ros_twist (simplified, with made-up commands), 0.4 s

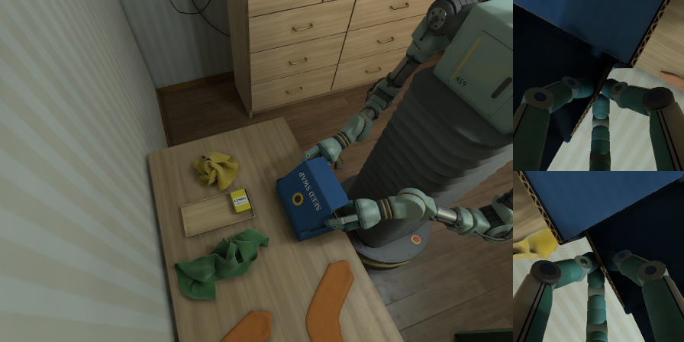R 528 -105 108, 93 15 -33, 20 54 82, 0, tips 0 -7 146, 8 6 147, -7 1 145. L 541 96 108, 89 -30 -35, -13 57 -81, 7, tips 0 12 146, 11 -7 146, -10 -2 146. Base. Camera 868 319 935, -19 -49 -85, -92 38 -1

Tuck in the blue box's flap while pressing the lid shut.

right_twist: {linear: {x: 0.000, y: 0.000, z: 0.000}, angular: {x: 0.00, y: 0.00, z: 0.00}}
right_gripper: {position: 0.009}
right_thumb: {thumb_x: 0.000, thumb_y: 0.000, thumb_z: 0.000}
right_index: {index_x: 0.000, index_y: 0.000, index_z: 0.000}
right_middle: {middle_x: 0.000, middle_y: 0.000, middle_z: 0.000}
left_twist: {linear: {x: -0.013, y: 0.004, z: 0.007}, angular: {x: 0.00, y: 0.00, z: 0.00}}
left_gripper: {position: 0.039}
left_thumb: {thumb_x: 0.000, thumb_y: 0.035, thumb_z: 0.000}
left_index: {index_x: 0.026, index_y: -0.012, index_z: 0.000}
left_middle: {middle_x: -0.031, middle_y: -0.025, middle_z: -0.001}
cmd_vel: {linear: {x: 0.000, y: 0.000}, angular: {z: 0.000}}
